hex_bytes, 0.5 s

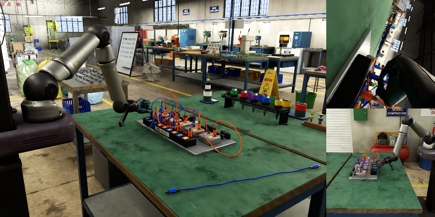R -56 426 1438, 91 32 25, -26 -2 97, 0, tips 17 39 106, 19 55 109, 7 45 62, -10 43 56, -22 42 51. Base. Camera 510, 0 27 96, 100 0 0

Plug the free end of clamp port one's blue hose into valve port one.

77683A7D2800800800DF57D163190B79F9DD9018017F08788037E88558087ED83B800800800
